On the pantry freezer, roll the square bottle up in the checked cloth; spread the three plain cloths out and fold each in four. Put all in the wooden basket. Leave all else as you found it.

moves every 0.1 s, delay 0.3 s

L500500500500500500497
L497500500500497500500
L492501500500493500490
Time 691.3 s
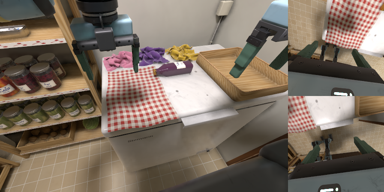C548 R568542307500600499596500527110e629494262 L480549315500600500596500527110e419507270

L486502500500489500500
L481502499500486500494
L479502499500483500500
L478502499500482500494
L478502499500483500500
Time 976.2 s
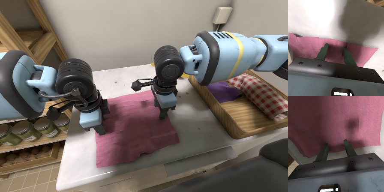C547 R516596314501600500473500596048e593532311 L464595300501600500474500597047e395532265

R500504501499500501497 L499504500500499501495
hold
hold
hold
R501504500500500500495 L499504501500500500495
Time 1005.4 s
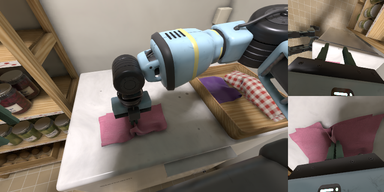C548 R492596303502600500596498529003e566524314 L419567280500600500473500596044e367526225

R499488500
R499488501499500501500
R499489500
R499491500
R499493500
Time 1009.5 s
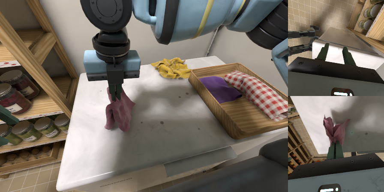C548 R481563304490599498596511528003e565512311 L419567280500600500473500596044e367526225

hold
R501504502499500503500
R502508503498500506500
R505511504497501509500e521511503
R509512505497501510500
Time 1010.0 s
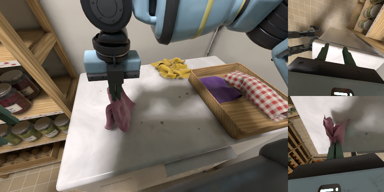C548 R481563304490599498596511528003e565512311 L419567280500600500473500596044e367526225

R513512505497500509500
R515510505498500508500
R516508505498500507500
R517508505498500506500
R517508505499500506500
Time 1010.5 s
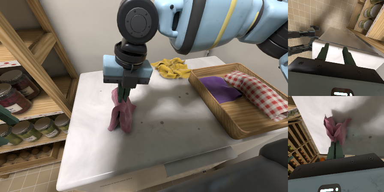C548 R485569306475596492593526526003e577519312 L419567280500600500473500596044e367526225

R517508505499500505500
R517508505499500504500
R517509504499500504500
R517508505499500504500e524509492
R518508505499500504500e523507491
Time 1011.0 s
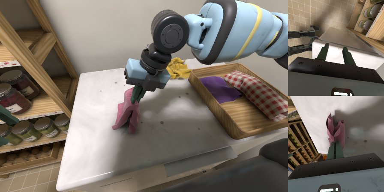C548 R494573309463592490589538525003e592527311 L419567280500600500473500596044e367526225

R518509505499500504500
R517510504499500504500
R516509504499500503500
R516510505499500503500
R516511505
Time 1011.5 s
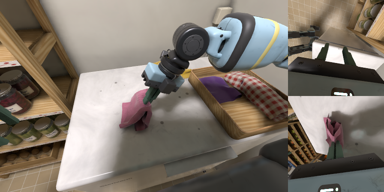C548 R503578311457589488586545524003e605532306 L419567280500600500473500596044e367526225

R516511504499500502500
R516512504499500503500
R516512504500501503500
R516512504500501503500
R515513504499500503500
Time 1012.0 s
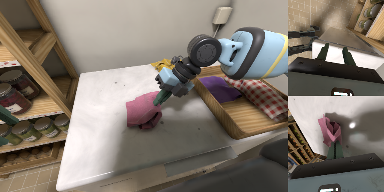C548 R512584314452586486583551523003e614538301 L419567280500600500473500596044e367526225

R513513504
R511511503499500502500
R509509503
R506507502500500501500
R503503501
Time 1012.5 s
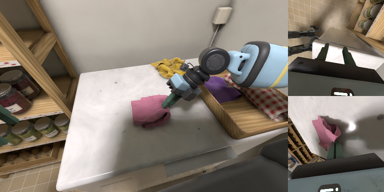C548 R520591316447583485580555522003e622542295 L419567280500600500473500596044e367526225

hold
R500500500
hold
R500500500500500500517
R503498501
R505496501501500499500e502494498
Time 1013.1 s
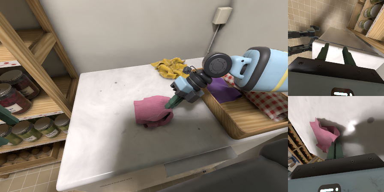C548 R523593317445582484579557522003e624544293 L419567280500600500473500596044e367526225

hold
R502498500500500499506
R506497501501500496500
R511494503502500493500
R514492504502500492500
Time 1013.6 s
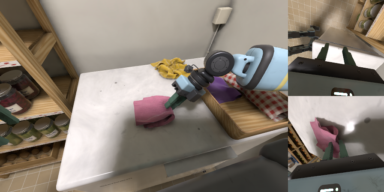C548 R525592318446583485580556523020e624542292 L419567280500600500473500596044e367526225

R513490503502500492506
R509488502502500492500
R506487502502500491500
R504486501502500491500
R503485501502500493505
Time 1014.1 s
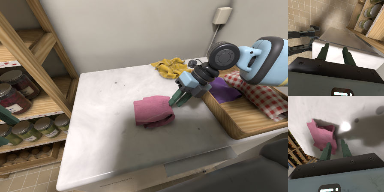C548 R530590319455588488585547524031e625539292 L419567280500600500473500596044e367526225

R503484500501500494500
R503484500501500494500
R502484501501500494500
R502484501501500495503
R502484500501500495500e494487503
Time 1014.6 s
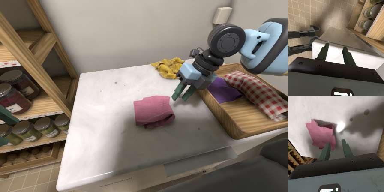C548 R533581320469595492591532525037e622535295 L419567280500600500473500596044e367526225

R501485500501500496500
R500491500501500497500
hold
hold
hold
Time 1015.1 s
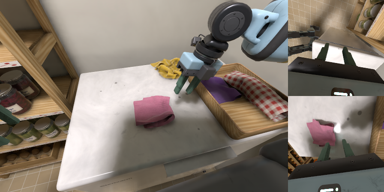C548 R534573320478597494594523526040e618529297 L419567280500600500473500596044e367526225

hold
R496500500500503500500
R490500501500508499500
R485500501499512498500
R482501501499516498503
R482501502500517498500
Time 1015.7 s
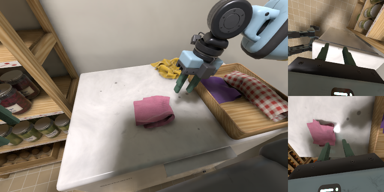C548 R533572320480598495595521524040e617529297 L419567280500600500473500596044e367526225

R482501502500517497500
R482501502499517497500
R482502501499517498500e480492509
R483502501499516498500e482490507
R483502501500516497500
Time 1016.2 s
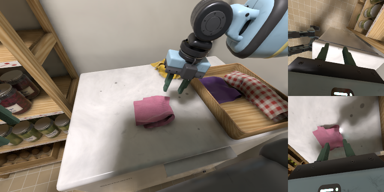C548 R525572321483599499599517499043e609526303 L419567280500600500473500596044e367526225

R484502501500517497503
R484503501499517498500
R484503502499517498500
R484504501499517498500
R484504501498517498500
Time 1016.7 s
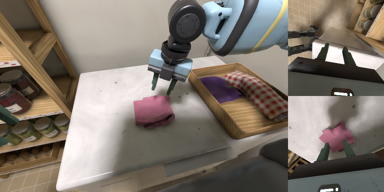C548 R515573321490599503593511465046e597521307 L419566280500600500473500596044e367526225

R484505501498517499500
R484507501498517499500
R484508500498517499500
R485509500498516499500e482497503
R485509501499516499500
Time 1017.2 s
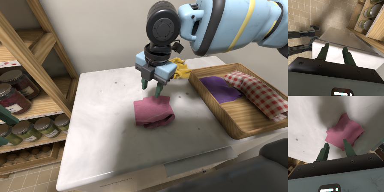C548 R506575322494600504577507436046e586520311 L419567280500600500473500596044e367526225

R485509501499517499500
R486511501498517499500
R487510501498515499500
R489510501499513499500
R491508500499511499500
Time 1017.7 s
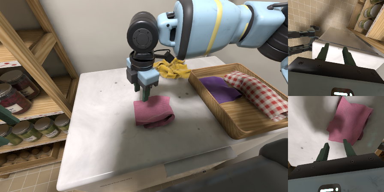C548 R498581322498600502552503415046e576520313 L419567280500600500473500596044e367526225

R494505500499508500500
R497503500
R500501501500501500500
hold
hold
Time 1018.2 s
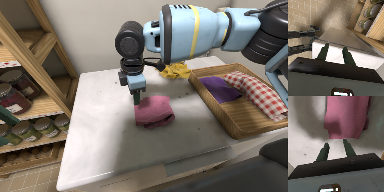C548 R492585322500600500531500405046e569522314 L419567280500600500473500596044e367526225

R500506499
R501512499
R501515499
R501515499
R501515498
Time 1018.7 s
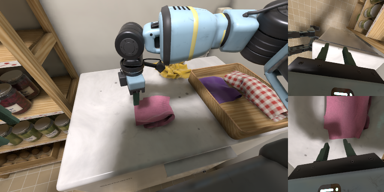C548 R492586323500600500530500405046e569523314 L419567280500600500473500596044e367526225

R501513498500500499500e498504501
R501508499e498500500
R500503500
hold
hold
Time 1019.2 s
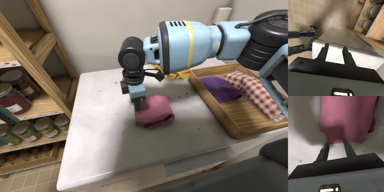C548 R493595322500600500530500405046e569527315 L419567281500600500473500596044e367526225

hold
R500502500
R500503500501500501500
R500504500
R500503500500500500500
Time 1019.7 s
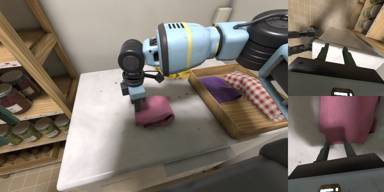C548 R493595322500600500530500405046e569527315 L419567280500600500473500596044e367526225

R500504500
R500504500500500500497
hold
R500504501500500500490
R500504501
